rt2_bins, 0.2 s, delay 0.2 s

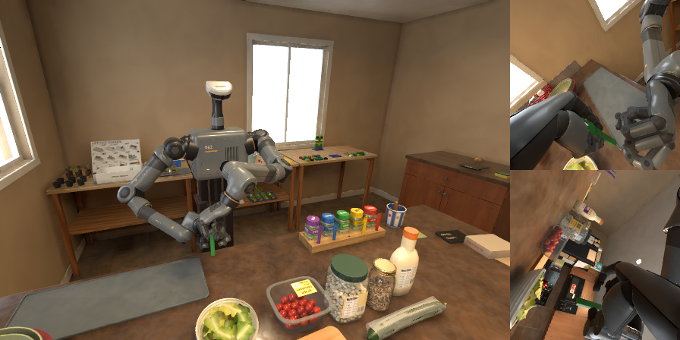R 557 -152 177, 95 -32 0, 30 90 31, 16, tips 18 24 108, 26 69 109, 6 43 75, -13 41 67. L 578 -161 226, -1 0 -100, 8 100 0, 0, tips 16 -33 123, 24 -54 125, 6 -45 63, -14 -43 57. Base. Camera 1289 -293 701, -88 35 -32, 37 93 1

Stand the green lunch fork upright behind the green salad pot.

0 122 102 131 138 161 104 213 128 128 128 128 128 128 128 128 128 128 128 128 127 155 128 128 128 131 255 128 128 128 128 128 128 128 128 128 128 128 128 128 128 128
